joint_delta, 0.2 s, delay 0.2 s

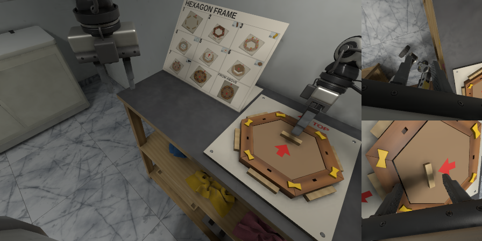R joints 86 35 -96 59 -71 94 -36, 505 -237 68, -33 19 -93, -80 47 38, 78. L joints 111 57 -97 114 -75 95 -93, 390 230 211, 0 0 -100, 50 -87 0, 38. Torso joints 412. Base. Camera 116 19 444, 65 16 -75, 25 -97 0

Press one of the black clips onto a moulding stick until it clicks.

R534552481573519502521460 L501500501500501501501500 T499 B500500500
